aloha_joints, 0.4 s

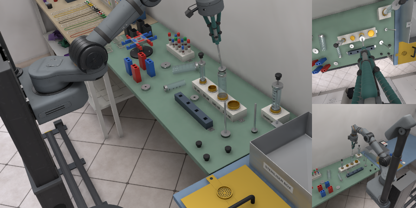R joints 34 -37 54 44 -27 88 -52, 721 -67 349, 14 -1 -99, 49 -87 8, 6. Torso joints 921. Base. Camera -49 -1159 1069, 31 73 -60, 87 -47 -13
[0.599, -0.650, 0.945, 0.764, -0.467, 1.532, -0.908, 0.05, 0.921, 0.000, 0.000, 0.000]

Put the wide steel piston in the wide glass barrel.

[0.632, -0.690, 0.953, 0.793, -0.451, 1.484, -0.881, 0.00, 0.921, 0.000, 0.000, 0.000]
